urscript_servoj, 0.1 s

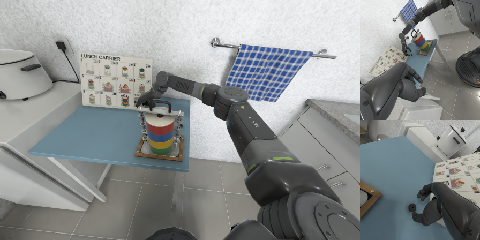R joints 99 33 -95 56 115 -55 -39, 676 -190 850, 0 0 -100, 58 81 1, 41, tips 15 19 124, 24 75 125, 6 75 125, -10 40 66, -21 39 60. L joints 134 74 -89 94 132 -96 -40, 393 338 1102, 0 -1 -100, -25 97 -1, 5, tips 15 -32 124, 15 -62 126, 6 -43 74, -10 -40 66, -22 -39 59. Torso joints 192. Base. Head -31 35. Camera 144 -45 1282, 61 -43 -67, -52 -85 8
servoj([1.7261, 0.5721, -1.6525, 0.9712, 2.0146, -0.9681, -0.6894]) # right
rq_move(146) # right
set_thumb([0.015, 0.019, 0.124]) # right
set_index([0.024, 0.075, 0.125]) # right
set_middle([0.006, 0.075, 0.125]) # right
set_ring([-0.010, 0.040, 0.066]) # right
set_little([-0.021, 0.039, 0.060]) # right
servoj([2.3343, 1.2856, -1.5619, 1.6491, 2.3076, -1.6785, -0.7039]) # left
rq_move(241) # left
set_thumb([0.015, -0.032, 0.124]) # left
set_index([0.015, -0.062, 0.126]) # left
set_middle([0.006, -0.043, 0.074]) # left
set_ring([-0.010, -0.040, 0.066]) # left
set_little([-0.022, -0.039, 0.059]) # left
set_torso([0.192])
set_base([0.000, 0.000, 0.0000])
set_head([-0.5482, 0.6043])

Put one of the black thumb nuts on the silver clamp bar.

servoj([1.6780, 0.5652, -1.6415, 0.9574, 2.0041, -0.9372, -0.7125]) # right
set_index([0.024, 0.075, 0.126]) # right
rq_move(240) # left
set_middle([0.006, -0.044, 0.074]) # left
set_ring([-0.010, -0.040, 0.067]) # left
set_little([-0.021, -0.039, 0.060]) # left
set_base([0.000, 0.000, -0.0002])
